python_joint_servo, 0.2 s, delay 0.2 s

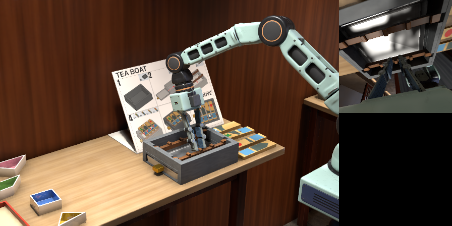R joints -5 50 18 73 -6 80 -156, 513 163 83, -38 1 -93, -5 -100 0, 22. Torso joints 407. Base. Camera -680 1369 943, 68 -61 -40, -67 -75 1
arm.servo_j([-0.081, 0.870, 0.314, 1.267, -0.103, 1.400, -2.726])
arm.gripper.move(0.022)
torso.move(0.407)
base.move(0.000, 0.000, 0.000)

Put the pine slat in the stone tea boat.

arm.servo_j([-0.080, 0.862, 0.316, 1.264, -0.102, 1.411, -2.725])
arm.gripper.move(0.023)
